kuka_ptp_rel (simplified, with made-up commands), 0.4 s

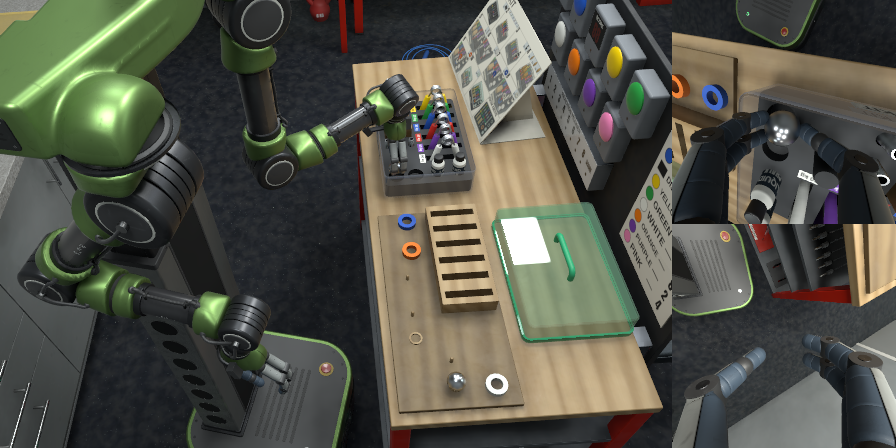R joints 3 -50 138 0 -108 0, 170 -225 957, 35 -2 -94, 94 -4 35, 40, tips 0 -29 145, 12 28 146, -12 28 146. L joints 42 -8 109 -21 -92 -115, 320 442 927, 10 -28 -95, -33 90 -30, 31, tips 0 24 145, 12 -24 147, -12 -24 146. Torso joints 768. Base. Camera 468 -673 2077, -18 60 -78, 98 21 -6

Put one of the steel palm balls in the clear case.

R: GRIP(39.8)
L: PTP_REL {A1 -0.06, A2 -0.04, A3 -0.18, A4 -0.01, A5 0.19, A6 0.13}
L: GRIP(16.1)
L: SET_thumb({thumb_x 0.0, thumb_y 10.1, thumb_z 3.9})
L: SET_index({index_x 0.0, index_y -8.4, index_z 2.9})
L: SET_middle({middle_x 0.0, middle_y -7.3, middle_z 3.1})
